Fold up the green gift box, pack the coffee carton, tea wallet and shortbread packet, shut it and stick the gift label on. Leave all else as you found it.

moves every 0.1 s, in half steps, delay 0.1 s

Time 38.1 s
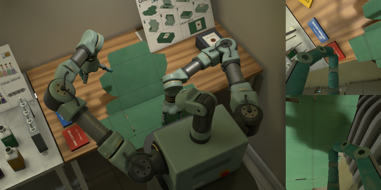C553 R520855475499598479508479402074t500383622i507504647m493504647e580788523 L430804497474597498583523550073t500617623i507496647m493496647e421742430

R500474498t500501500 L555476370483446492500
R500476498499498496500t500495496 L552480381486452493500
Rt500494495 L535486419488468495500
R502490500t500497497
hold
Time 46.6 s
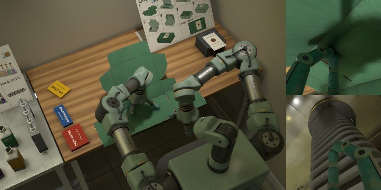C553 R542837455517597483568476430074t500383622i507504647m493504647e594766496 L476861498478597494596523514073t500617622i505495646m492496646e460780442

R611490612500468498500
R589500622500468498500
R561512633500468498500
R527526646501470498500 Lt500500499i502501500m502501500
R504536652501472498500 Lt500501500i503502500m503501500
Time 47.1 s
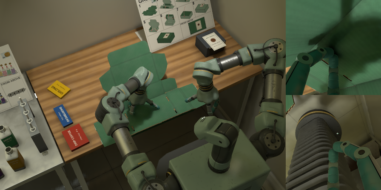C553 R564836480521597486581475448074t500383622i507504647m493504647e620762492 L476861498478597494596523514073t500617622i505495646m492495647e460780442

R488542654501474498500 Lt500501500i505503501m504502500
R484544655502474500500 Lt500500501i505505501m505504500
R482544655502472500500 Lt500496504i505505502
R480544648502474500500 Lt500497503
R477546618 Lt500498502m502502499
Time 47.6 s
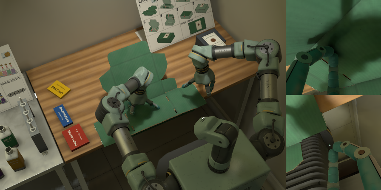C553 R564844512524597489590474465074t500383622i507504647m493504647e612765494 L476861498477597493596523515073t500618622i508497646m494497647e460780442

R471546588
R468546568
R465542550504498501500 Lt500500501i500499500m499499499
R458530521 Li500498500
R458510488 Lt500498502i500497500m500498498
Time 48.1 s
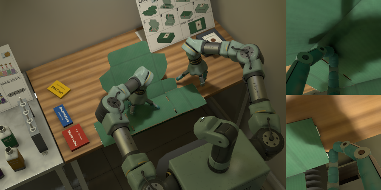C553 R559854533525596491592474471074t500383622i507504647m493504647e597774497 L476861498477597493596524514073t500618622i507497646m493497647e460780442

R474482457501500498500 Lt500496504i501498501
R492464438499502496500 Li502498503m503499500
R493460425497504497500 Lt500498503i504499504m504500501
R483464420497510495500 Lt500501499i502502501m502502501
R473470420496516493500t500498498 Li503503501m502503500
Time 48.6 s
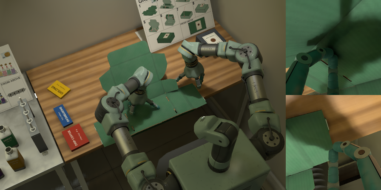C553 R555851524526596491591473468073t500384623i507504647m493504647e597770496 L477861498478597494596522514073t500617623i506495646m492495647e459780442

R467474422494524491500 Li504504501m502504500
R460480426489528490500 Li504503502
R454486427485534491500t500501501 Li505502503m502502501
R446492433484536494500 Li505500503m501500501
R441496439483540496500 Li505499503m500499501
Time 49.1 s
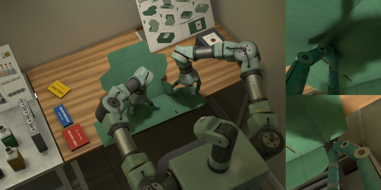C553 R548846509528594482583466455074t500383622i507504647m493504647e593768496 L476861498477597494596524514072t500619621i507497646m494497647e460780442

R436498442481540499500t500499499
R435504447480542501500
R430508454483544504500
R427516465486544508500t500501501
R426524476492542510500
